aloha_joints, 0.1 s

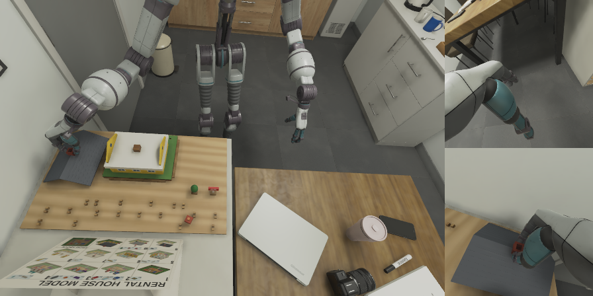R joints 3 25 31 105 -10 -96 84, 408 -731 844, 19 -6 -98, -34 -94 -1, 9, tips 21 36 153, 25 77 155, 8 54 88. L joints -25 28 6 109 29 -46 7, 304 390 621, -14 -9 -99, -99 -3 15, 119, tips 22 14 152, 30 -130 154, 6 -130 154. Torso joints 555. Base. Camera 964 -267 1661, -49 17 -85, 20 98 8
[-0.437, 0.487, 0.107, 1.903, 0.508, -0.797, 0.114, 1.00, 0.022, 0.014, 0.152, 0.030, -0.130, 0.154, 0.006, -0.130, 0.154, 0.050, 0.442, 0.536, 1.825, -0.167, -1.670, 1.469, 0.07, 0.021, 0.036, 0.153, 0.025, 0.077, 0.155, 0.008, 0.054, 0.088, 0.555, 0.000, 0.000, 0.000]

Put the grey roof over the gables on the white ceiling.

[-0.438, 0.487, 0.106, 1.900, 0.508, -0.796, 0.113, 1.00, 0.022, 0.014, 0.152, 0.030, -0.130, 0.154, 0.006, -0.130, 0.154, 0.063, 0.475, 0.554, 1.890, -0.143, -1.757, 1.434, 0.00, 0.023, 0.051, 0.149, 0.027, 0.062, 0.150, 0.008, 0.054, 0.084, 0.556, 0.000, 0.000, 0.000]
